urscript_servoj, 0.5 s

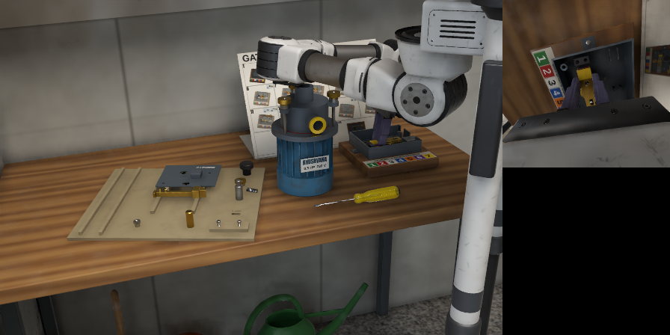R joints 9 93 98 114 93 90 13, 445 -388 67, 11 10 -99, 69 -73 0, 24. Torso joints 669. Base. Camera 10 1050 663, 46 -79 -41, -88 -48 -5
servoj([0.1642, 1.6152, 1.7106, 1.9969, 1.6249, 1.5659, 0.2225])
rq_move(200)
set_torso([0.669])
set_base([0.000, 0.000, 0.0000])

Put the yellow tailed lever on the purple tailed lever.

servoj([0.1640, 1.6146, 1.7121, 1.9977, 1.6267, 1.5647, 0.2216])
rq_move(165)
set_base([0.000, 0.000, -0.0001])
